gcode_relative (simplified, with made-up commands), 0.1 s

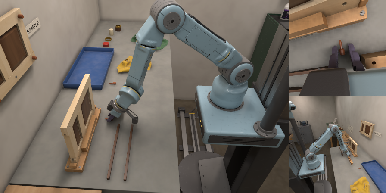R 595 125 18, 54 -2 -84, -4 -100 0, 24. Base. Camera 408 843 745, 3 -77 -63, -100 -6 2

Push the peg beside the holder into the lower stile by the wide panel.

G91 G1 X-3.6 Y0.5 Z0.2 A-0.1 B-1.2 C0.8 S24.5
